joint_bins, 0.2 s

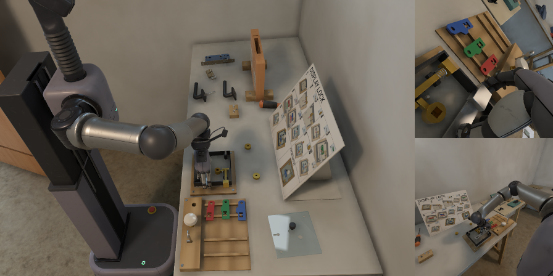R joints 99 26 55 106 83 92 -11, 426 -113 844, 0 4 -100, 1 -100 -4, 61, tips 13 4 105, 20 77 105, 5 78 105, -9 36 47. Torso joints 780. Base. Camera 525 -853 1778, -8 71 -70, 100 2 -9

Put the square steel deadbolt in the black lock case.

127 127 127 127 127 127 129 146 128 128 128 128 128 128 128 128 128 128 128 128 128 128 128 128
